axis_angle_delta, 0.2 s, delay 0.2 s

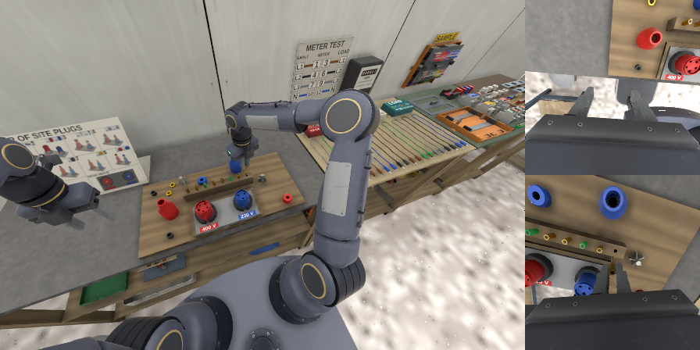R 508 -118 150, 0 0 -100, 34 -94 0, 11. L 368 318 249, 0 0 -100, 0 -100 0, 63. Base. Camera 44 -25 678, 58 -21 -78, -34 -94 0

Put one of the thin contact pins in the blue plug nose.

right position: -6.7 2.5 3.5; rotation: -0.78 0.25 0.58 0.1; gripper: 0.0
left position: 0.0 0.0 0.0
base: 0.0 0.0 0.0
